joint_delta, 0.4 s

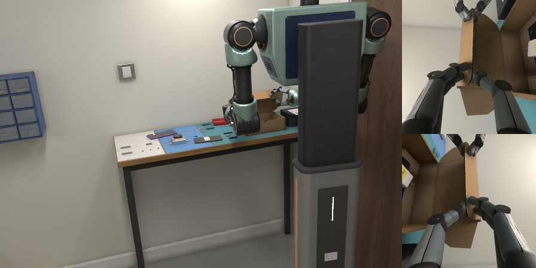R joints 11 -2 73 93 -48 -98, 632 -50 172, 67 74 1, -1 0 100, 2, tips 0 -8 146, 12 6 146, -12 15 148. L joints 1 -3 86 92 -33 -96, 614 91 172, 84 -54 1, 1 0 -100, 3, tips 0 8 145, 12 -7 146, -12 -16 149. Torso joints 837. Base. Camera -1233 528 639, 94 -10 -32, -13 -99 -8

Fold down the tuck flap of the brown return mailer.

R414515576496477521498t500510495i500498499m500484494 L417494552502479491497t500494497i500505498m500518494 B500500500
